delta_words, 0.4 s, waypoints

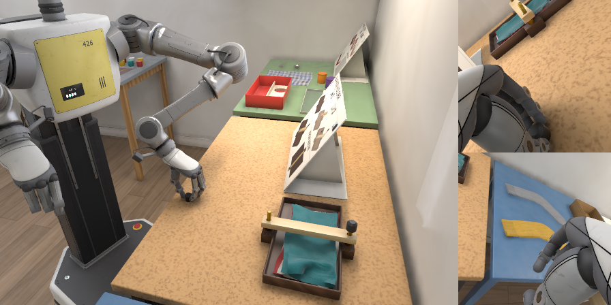R -371 424 520, 2 100 -2, 68 -3 -73, 14, tips 16 30 122, 18 72 124, 7 47 80, -11 43 71. L -142 609 798, 1 100 0, -95 1 30, 16, tips 16 -32 134, 25 -65 135, 6 -66 135, -11 -60 132. Base. Camera 627, -1 50 87, 100 3 0

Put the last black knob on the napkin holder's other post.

R right 0 close 1t500500500m500500500r500500499 L up 28 tipaway 0 close 16t503474490i498515494m499509496r500501500 B500500500
